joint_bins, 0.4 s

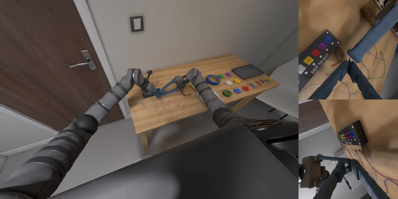R joints 22 37 -7 74 -114 118 158, 508 -273 63, -1 93 -37, -26 -36 -90, 14. L joints 52 -5 -60 70 -139 88 -24, 497 -238 51, -11 -59 -80, -80 -42 42, 0. Camera 89 -24 618, 56 -20 -80, -33 -94 0

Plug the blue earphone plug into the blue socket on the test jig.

129 126 127 127 127 127 129 29 128 128 128 128 128 128 128 0
